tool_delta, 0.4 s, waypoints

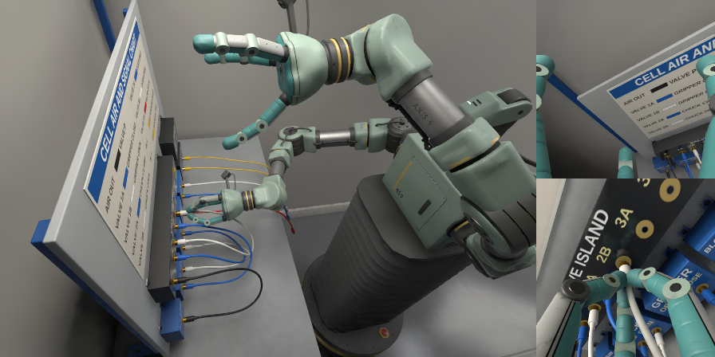R -168 669 465, -97 12 -20, 12 99 2, 1, tips 0 -6 146, 8 5 147, -9 5 146. L -54 196 347, -96 17 -21, -21 0 98, 142, tips 0 82 147, 71 -41 147, -71 -41 147. Base. Camera 1732, 6 74 67, 100 -8 0

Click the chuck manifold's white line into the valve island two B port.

R500497505500500500547t500531475i461478459m540478460 L500500500 B500500500
